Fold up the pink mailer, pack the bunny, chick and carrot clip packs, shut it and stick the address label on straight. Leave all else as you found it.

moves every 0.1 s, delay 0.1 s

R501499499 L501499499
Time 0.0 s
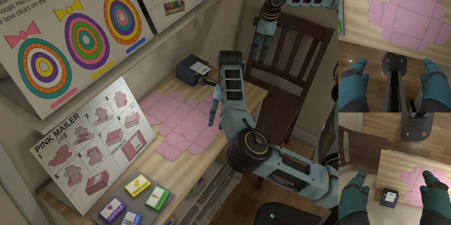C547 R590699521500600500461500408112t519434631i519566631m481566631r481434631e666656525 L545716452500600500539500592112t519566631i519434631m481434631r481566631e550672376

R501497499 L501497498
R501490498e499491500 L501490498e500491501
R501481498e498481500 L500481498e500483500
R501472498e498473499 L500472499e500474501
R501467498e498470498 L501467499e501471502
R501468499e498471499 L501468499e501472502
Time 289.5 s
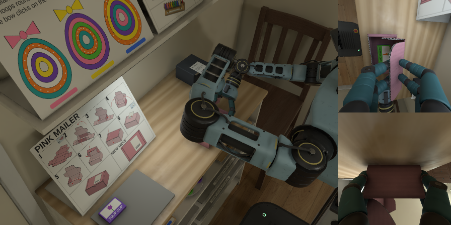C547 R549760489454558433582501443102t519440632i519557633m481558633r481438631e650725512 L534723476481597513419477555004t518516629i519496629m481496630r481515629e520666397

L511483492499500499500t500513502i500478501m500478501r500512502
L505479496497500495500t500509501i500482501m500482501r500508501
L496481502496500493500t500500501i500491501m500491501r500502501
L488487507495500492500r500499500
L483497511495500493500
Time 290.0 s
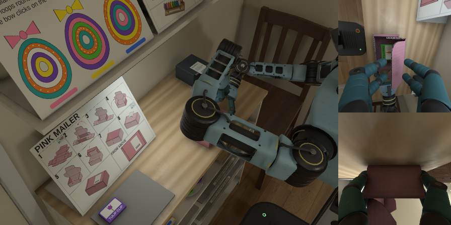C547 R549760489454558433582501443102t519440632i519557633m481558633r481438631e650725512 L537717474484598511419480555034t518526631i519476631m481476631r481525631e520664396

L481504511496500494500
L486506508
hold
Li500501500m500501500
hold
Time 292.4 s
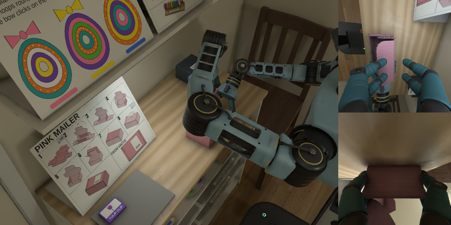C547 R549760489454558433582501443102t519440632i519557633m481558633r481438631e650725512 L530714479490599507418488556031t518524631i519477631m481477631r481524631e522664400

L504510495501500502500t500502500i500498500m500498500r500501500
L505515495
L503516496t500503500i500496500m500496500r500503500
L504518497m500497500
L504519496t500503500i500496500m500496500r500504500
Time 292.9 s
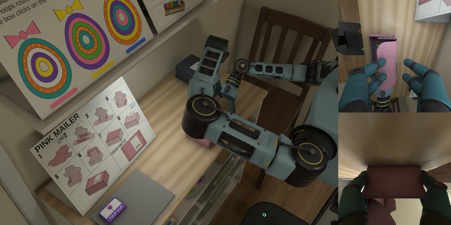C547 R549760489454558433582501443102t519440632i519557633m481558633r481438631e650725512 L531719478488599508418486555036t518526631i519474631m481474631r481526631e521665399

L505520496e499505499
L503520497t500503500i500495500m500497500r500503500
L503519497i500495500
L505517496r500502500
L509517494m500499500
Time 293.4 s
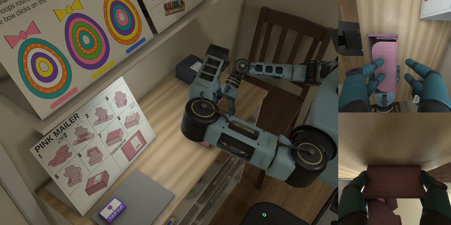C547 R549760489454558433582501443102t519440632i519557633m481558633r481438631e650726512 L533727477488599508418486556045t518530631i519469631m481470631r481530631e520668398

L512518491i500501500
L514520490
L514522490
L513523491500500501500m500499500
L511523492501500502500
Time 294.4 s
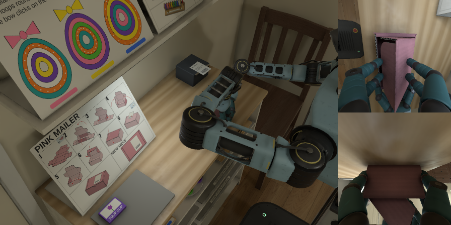C547 R549760489454558433582501443102t519440632i519557633m481558633r481438631e649726512 L541743471480597513420476554048t519532631i519468631m481467632r481532631e519674397

L505511496496500494500t500494499i500509499m500510498r500491499
L505508496493500490500i500510498
L505505496495500492500
L506504495i500505499m500505499
L507503495
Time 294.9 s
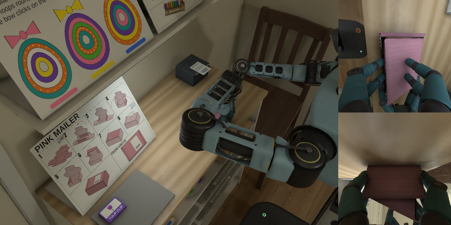C547 R549760489454558433582501443102t519440632i519558633m481558633r481438632e650726512 L543747470484598510419481555040t519529631i519473630m481473631r481530631e519676397

L506502495t500497500i500502500m500501500r500494499
Lt500496500i500503500m500503500r500494499
Lt500499500i500499500m500499500r500498500
Lt500501500i500498500r500499500
Li500497500m500497500
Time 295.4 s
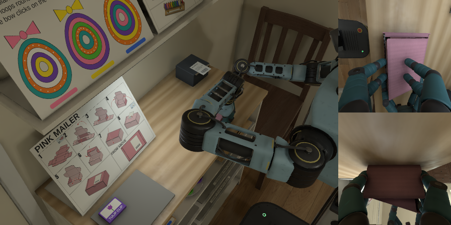C547 R549760489454558433582501443102t519440632i519558633m481558633r481438631e649726512 L545748468485598510419482555037t519528631i519475630m481475630r481528631e519676397

Li500497500r500501500
Lm500498500
hold
R500500499500500500500 Lt500501500
hold
hold
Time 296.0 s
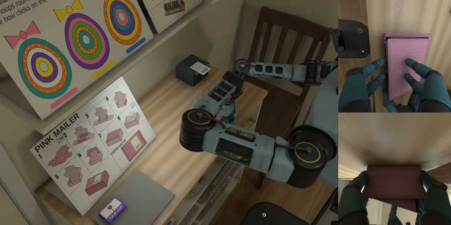C547 R549760489454559434582501443102t519440632i519558633m481558633r481438631e649726512 L545748468486599509418483555042t519529631i519472630m481472630r481529631e519676397

hold
R500499499500500500500
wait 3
Rt500526504i500463502m500475503r500525504
Rt500507502i500489502m500493502r500507502 Li500499500m500499500
Rt500499500i500501500m500501500r500499500
Rt500497499i500503500m500503500r500497500
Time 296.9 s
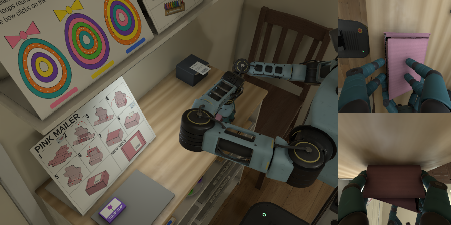C547 R549760489454559434582501443104t519439632i519559633m481560632r481437631e649725512 L544748468486599509418483555042t519530631i519472630m481471630r481529631e519676397

R501500499t500495498i500505499m500505499r500495499
Rt499492497i500508497m500508497r500494498
Rt499492496i500509496m500508496r500494497
Rt499496498i500506497m500506497r500497498
Rm500502499
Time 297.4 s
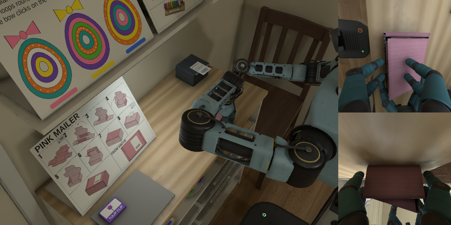C547 R549760489454559434582501443112t519429628i519569630m481569629r481429629e650725512 L545748468486599509418483555043t519530631i519471630m481471630r481529631e519676397

Rr500501500
Rt500498499i500503498m500503498r500498499 L501501499
R501499502i500503498 L503502497501500501500
R502498506500499499500t500495497i500506497m500506497r500495497 L506504495502500502500
R506496512501499498500 L507505494502500502500
R510494516502499497500i500503498m500503498r500497498 L508506494501500502500
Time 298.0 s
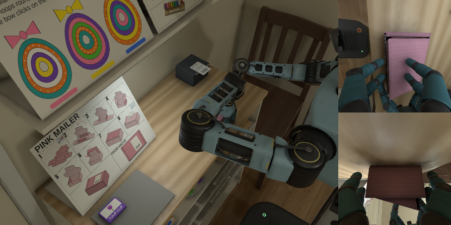C547 R549759490454559433583500444112t518425626i519574626m481575626r481426626e649725512 L545748468484598511419481555043t519530631i519471630m481471630r481530631e519676396

R513493519504500497500 L507507495r500499500
R514492520505500497500 L506508495
R515492521505500497500 L505509496
R513493519504500497500 L504510496
R509495513 Lt500498500i500501500m500501500r500497500
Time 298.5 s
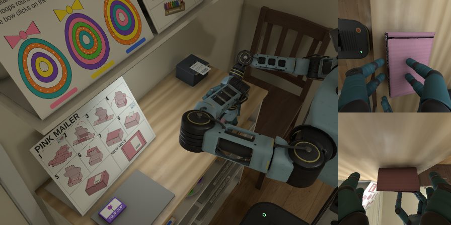C547 R554757499457565437583500444112t518424625i519576625m481576625r481424625e652722516 L548751466483598511419479555044t519531631i519471630m481471630r481531631e519677397

L501501498500500500500i500502500m500502500r500496500
L501486499
L500475499
L500475499t500501501i500497501m500497501r500501501
Lr500502501
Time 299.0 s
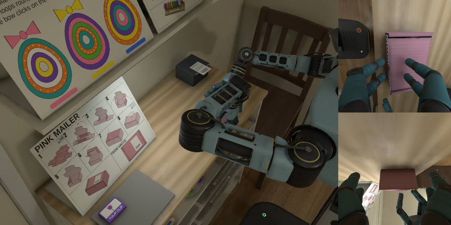C547 R556756501458566438583499444112t518424625i519576625m481576625r481424625e653720517 L548749466483598512419479555040t519529631i519473630m481473630r481528631e519677396

Lt500501500r500502500
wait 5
R501499498
hold
hold
hold
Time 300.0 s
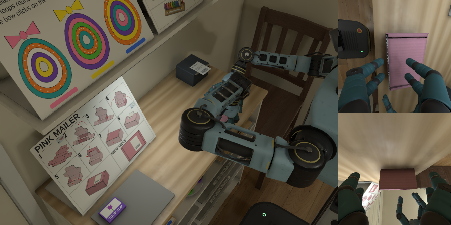C547 R556756501458566438583499444112t518424625i519576625m481576625r481424625e654720517 L548745466483598511419479555045t519530631i519470631m481470631r481530631e519675396

L501499499
R500496498e498497499 L500496499e500495500
R500490499e498491499 L500489499e500489500
R500481499e498483499 L500482499e500481500
R500474499e498476500 L501474499e500476500
R501467498e498472501 L501468499e500471500
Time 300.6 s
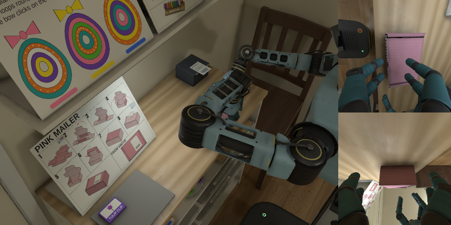C547 R556752501458566438583499444112t518424625i519576625m481576625r481424625e654718517 L548742466483598511419479555045t519530631i519470631m481470631r481530631e519672396

R501467498e498471501 L501467499e500471499
R501468499e498471501 L500468499e500471499
R500471499e498472500 L500470499e500472499
R500472499e498472500 L500472499e500472500
R500472499e498473500 L500473499e500473500
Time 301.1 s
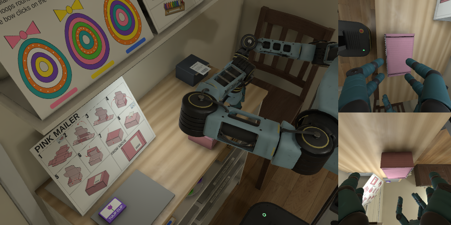C547 R556739501458566438583500444112t518424625i519576625m481576625r481424625e654705517 L548728466483598511419479555045t519530631i519470631m481470631r481530631e519660396

R500473499e498474500 L500474498e500474500
R501473499e498474500 L500474498e500475500
R501473499e498474500 L500473498e500474500
R501474498e498474500 L501474499e500474500
R500473498e498474500 L501473499e500474500
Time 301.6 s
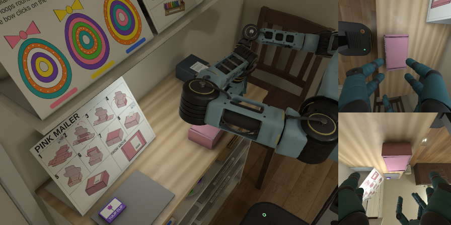C547 R556728501458566438583499444112t518424625i519576625m481576625r481424625e654694517 L548717466483598511419479555045t519530631i519470631m481470631r481530631e519648396

R500474498e498474500 L501474499e500475500
R500477499e498475499 L500477499e500476500
R501484499e498480498 L500484498e500481500
hold
hold
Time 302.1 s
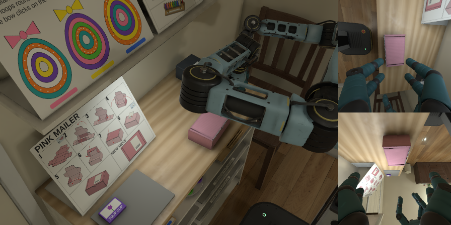C547 R556719501458566437583499444112t518424625i519576625m481576625r481424625e654683517 L548708466483598511419479555045t519530631i519470631m481470631r481530631e519638396

hold
hold
R500498499t500509505i500493505m500492505r500508505 L491509491505501494500t500508500i500492500m500492500r500508500
Rt500513506i500489506m500488506r500512506 L481519483509501489500t500520500i500480500m500480500r500520500
Rt500512505i500488505m500488505r500512505 L472527476513501484500t500530500i500469500m500469500r500531500
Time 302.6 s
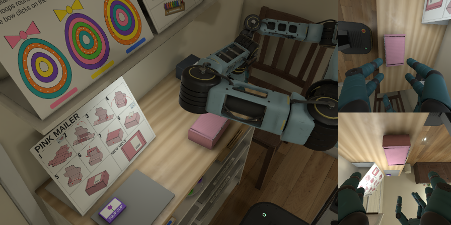C547 R556718501458566437583499444112t518428628i519573627m481573627r481428627e654682517 L547709465486598514419481555053t519535631i519466631m481466632r481534631e518637395

Rt500510502i500488503m500489503r500511503 L469529473514501483500t500533496i500463495m500464495r500537495
Rt500513500i500488501m500487501r500513501 L469530473514501483500t500527493i500471493m500471493r500529493
Rt500512500i500487500m500487500r500513500 L470531475514501483500m500483493
Rt500512500i500488500m500488500r500511500 L471531476514501483500
Rt500512500i500488500m500488500r500511500 L471532476514501483500
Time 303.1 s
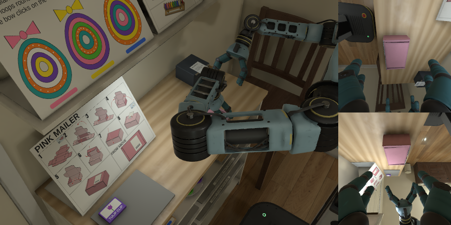C547 R556718501458566438583500444090t518448631i519554631m481554631r481447631e654682517 L535722456511594532416491554112t519576625i519425626m481426626r481575626e514647368

Rt500512500i500488500m500488500r500511500 L473535477514501483500i500499499
Rt500512500i500488500m500488500r500511500 L476540480515501484500
Rt500512500i500488500m500488500r500511500 L482547485516500486500
Rt500512500i500488500m500488500r500511500 L488552489517500488500
Rt500512500i500488500m500488500r500512500 L494556493517500490500
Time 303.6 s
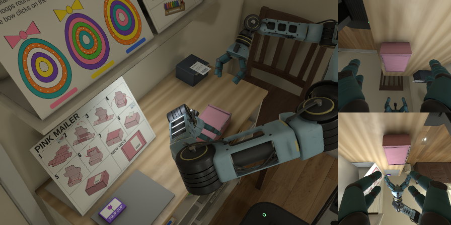C547 R556718501458566438583500444053t518467631i519537631m481537631r481462631e654682517 L525738448533580550416500554112t519577625i519424625m481424625r481576625e517657353

Rt500507500i500488500m500488500r500512500 L498555496515499491500
Rt500505500i500489500m500490500r500512500 L501540498511499494500
Rt500503500i500495500m500495500r500506500 L502521499
Rr500502499
Rt500508498i500490497m500490497r500510497
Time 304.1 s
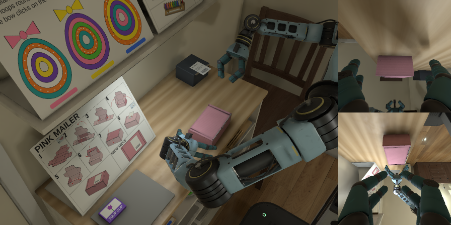C547 R556718501458566438583500444029t518478631i519523631m481523631r481477631e654682517 L523755447540567563416500554112t519577625i519424625m481424625r481576625e524673354

Rt500501500i500499500m500499500r500502500
Ri500500501m500500501
Ri500503501
Rm500501500
L502498501
hold
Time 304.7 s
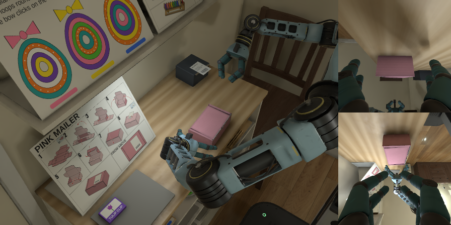C547 R556718501458566438583499444025t518480631i519521631m481521631r481479631e653682517 L524755447540567563416500554112t519577625i519424625m481424625r481576625e524674354

hold
hold
hold
R500499499
R496498496498503500500
R488497492494508501500e497499501
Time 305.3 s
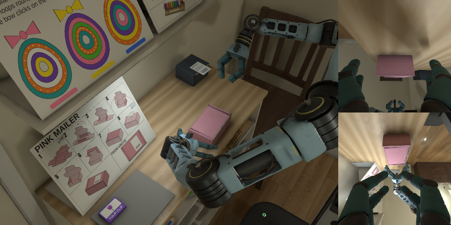C547 R556718501458566438583499444025t518480631i519521631m481521631r481479631e653682517 L524755447540567563416500554112t519577625i519424625m481424625r481576625e524673354

R478494487488514501500e496498502
R469491483482521500500e495496503
R461489482475529499500e493496503
R456488484468536497500e493496503
R453490490461542495500e493496503
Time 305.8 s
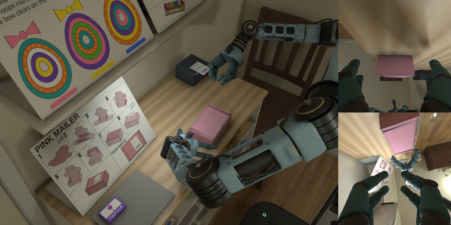C547 R544715495442552438565484426026t518479631i519521631m481521631r481479631e652682517 L524755447540567563416500554112t519577625i519424625m481424625r481576625e524673354

R455494500456547492500e493495503
R460503513452552490500e493495504
R468514527450555488500e493494504
R480527540449558487500
R495539551451561486500
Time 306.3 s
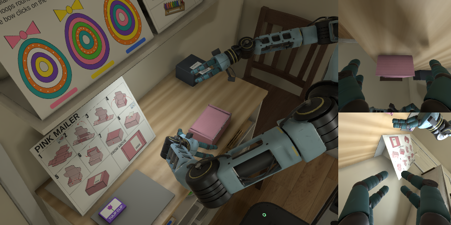C547 R525715499411528466504428431026t518479631i519521631m481521631r481479631e649679519 L524755447540567563416500554112t519577625i519424625m481424625r481576625e524674354

R511548558456562487500e494493504
R528554561462561488500e494492505
R541554560470558491500e494492505
R549549556477553493500e495493504
R551541549484547494500e495494503
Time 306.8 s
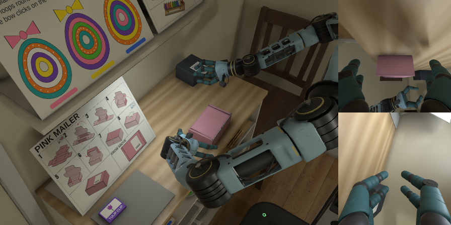C547 R530733522410538521460409495026t518479631i519521631m481521631r481479631e647677521 L524755447540567563416500554112t519577625i519424625m481424625r481576625e524673354

R548531539489539495500e495495502
R540522528494530496500e496497502
R528513518497519498500e496498501
R515506509499510499500
hold
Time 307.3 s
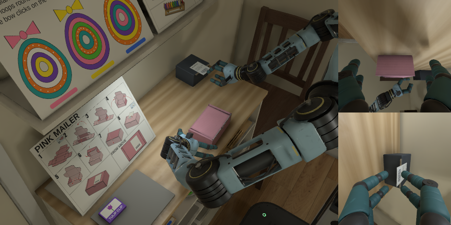C547 R549747539434549556462413532026t518479631i519521631m481521631r481479631e646675522 L524755447540567563416500554112t519577625i519424625m481424625r481576625e524674354

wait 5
R501499500
hold
hold
R496501504500501500500t500502499i500497499m500498499r500504499
R490503508t500506498i500492497m500493498r500509497
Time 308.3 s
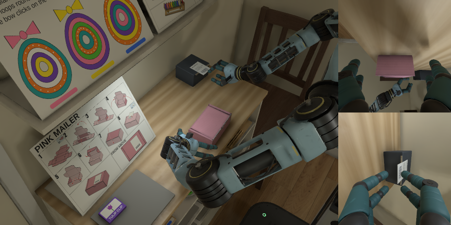C547 R550747539435550558463413533026t518480631i519521631m481521631r481479631e646674522 L524755447540567563416500554112t519577625i519424625m481424625r481576625e524673354

R486503511t500504500i500495500m500496500r500504500
R485503511500501500500r500502501
R485502512i500500501r500501500
R486501511t500504499i500493498m500493498r500508498
R491500509t500501500i500498500m500499500r500502500
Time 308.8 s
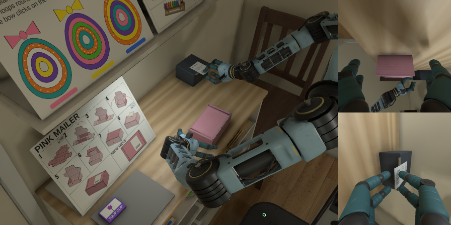C547 R544749544436550559463413534016t518484631i519516631m481516630r481485630e641676520 L524755447540567563416500554112t519577625i519424625m481424625r481576625e524673354

Ri500501501m500501501r500498501
Rt500498501
Rt500504501i500497501m500497501r500503501
hold
Rt500506500i500495500m500495500r500505500
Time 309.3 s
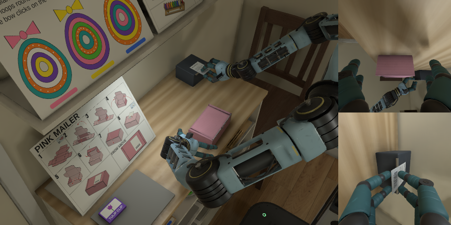C547 R542749546436550559463413534010t518487631i519513631m481514631r481487631e639676520 L524755447540567563416500554112t519577625i519424625m481424625r481576625e524673354

Rt500506500i500494500m500495500r500505500
Rt500506500i500494500m500495500r500505500
Ri500495500m500495500r500505500
Rt500503499i500499499m500495500
Rt500505498i500493497m500495498r500505498
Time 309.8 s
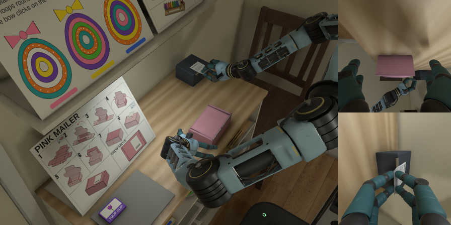C547 R542749546436550559463413534000t518493632i519508632m481509632r481493632e639676520 L524755447540567563416500554112t519577625i519424625m481424625r481576625e524673354

Rt500508496i500488494m500491495r500510495
Rt500509495i500485493m500487493r500513493
hold
R502498499
R503496498
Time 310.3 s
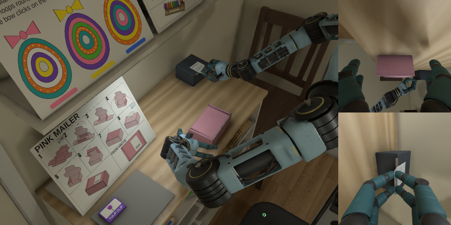C547 R542749546436550559463413534000t518495631i519507631m481508631r481495631e639676520 L524755447540567563416500554112t519577625i519424625m481424625r481576625e524673354

R505494496
R507491494
R510488491t500507497
R510485490
R511481490e510489509
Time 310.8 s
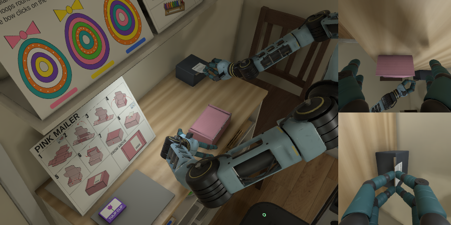C547 R544746544436550559463413534000t518495630i519507631m481507631r481496630e641675521 L524755447540567563416500554112t519577625i519424625m481424625r481576625e524673354

R510476491
R509474493
R507475495
R505483496500500500500
hold
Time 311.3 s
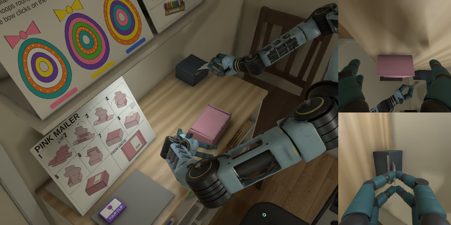C547 R548736541436550558463413534000t518495631i519507631m481507631r481496630e647670525 L524755447540567563416500554112t519577625i519424625m481424625r481576625e524674354

hold
R500499500
hold
hold
R505499481500498500500 L507502508502500499500t500499501i500501501m500501501r500499501
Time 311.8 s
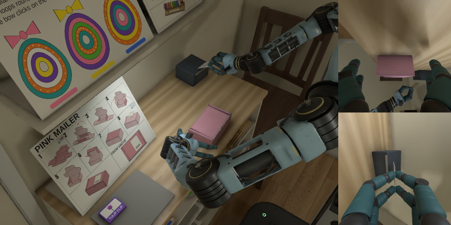C547 R548735541436550558463414534000t518495631i519507631m481507631r481496630e647669525 L524755447540567563416500554112t519577625i519424625m481424625r481576625e524674354

R509499462500496500500 L512505518504500497500
R512500447500495500500i500486493m500487493r500510495 L517508525505500496500r500499500
R512500444500494500500e500507496 L519508527506500496500
R512500443500494500500 L519508527506500497500
R512500443500494500500 L517507525506500497500t499492504i500507504m500506503r500494504
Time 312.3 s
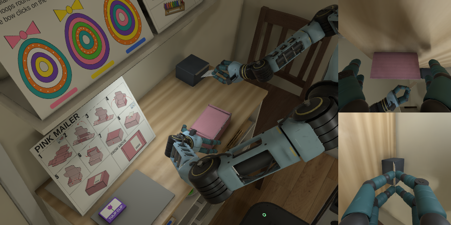C547 R551735524433550554461414532000t518495631i519507631m481507630r481495630e649671524 L529758456543561566416500554112t519576626i519425626m481425626r481575626e526678359

R512500443500494500500 L511504516t499486505i500514505m500512505r500489505
R511500443500494501500 L505500506t500487504i500513504m500511505r500489505
R508502442500495501500e488516488 L500498499t500496501i500511502m500509503r500489503
R504503443500496500500 Lt500507498i500502501m500514501r500487501
R496507444500497500500 Lm500502501r500487500
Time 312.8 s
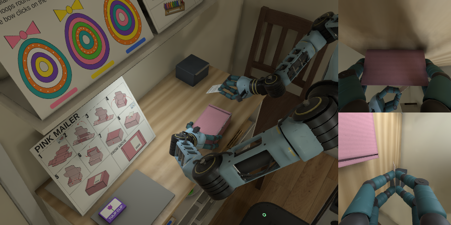C547 R555735500428550549459413529000t518495631i519507631m481507630r481495630e647677521 L533759461544557569416500554112t519565630i519437630m481436630r481563631e529682364

R489509446500497500500 L500501499t500491502i500506502m500502501r500498501
R483513447e467525469 Lt500485504i500514503m500510504r500492504
R480513451e466522468 Lt500484504i500520504m500517505r500486505
R485509465 Lt500489503m500517504r500483504
R492504482 Lm500516504r500484504
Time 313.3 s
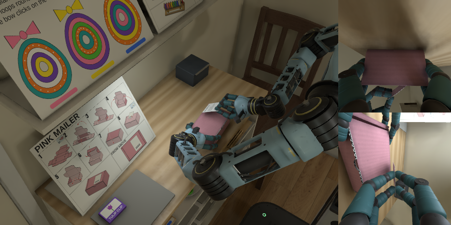C547 R549740478427550547458413527000t518495631i519507631m481507630r481495630e635687510 L532759460544557569416500554108t519562631i519438631m481438631r481561631e529682364

Lr500486503
hold
hold
hold
R499504500501499500500
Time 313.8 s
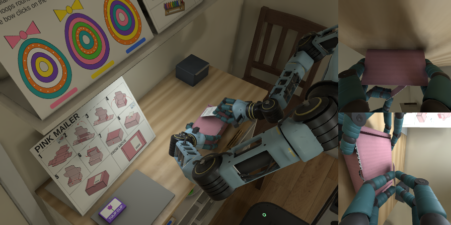C547 R548741475427550547458414527000t518495631i519507631m481507630r481495630e632689506 L532759460544557569416500554108t519562631i519438631m481438631r481560632e529682364

R498508500501499499500
R500511500499499496500
R502510499496499493500
R503509499493500489500
R502507499491500486500
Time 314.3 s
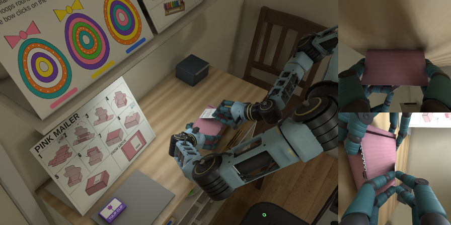C547 R547744475429555545453416528000t518495631i519507631m481507630r481495630e632689506 L532759460544557569416500554108t519562631i519438631m481438631r481560632e529682364

R500505500490500483500
R499502501488500481500e491489507
R498501501487500480500
R498500502487500479500
R498500502487500479500
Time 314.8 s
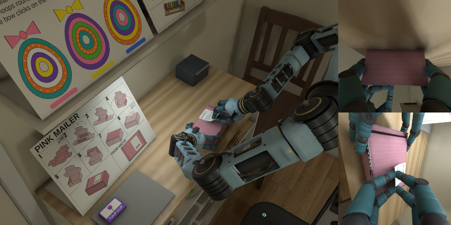C547 R547747475446577534434436540000t518495631i519507631m481507630r481495630e630686508 L532759460545557569416500554108t519562631i519438631m481438631r481560632e529682364

R497499503487500479500
R496499503486500479500
R496499503486500479500 Li500518504r500487503
R496499503486500479500
R496500503487500479500
